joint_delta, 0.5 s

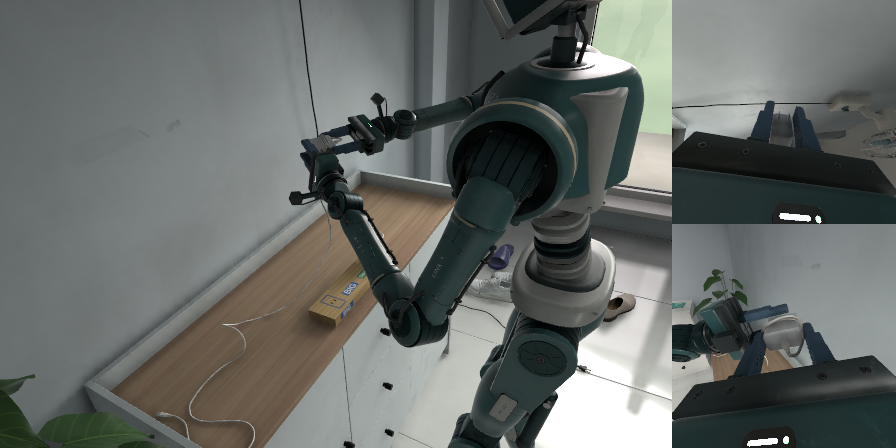R joints 60 48 -74 109 132 0 100, 526 -22 393, 52 85 -1, 82 -50 29, 52. L joints 17 14 -29 106 -8 -6 -64, 561 35 391, 81 -50 31, -30 11 95, 27. Torso joints 486. Base. Camera -104 895 809, 49 -71 -50, -84 -53 -8

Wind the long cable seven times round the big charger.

R498500502500500499500460 L517490495485497493498473
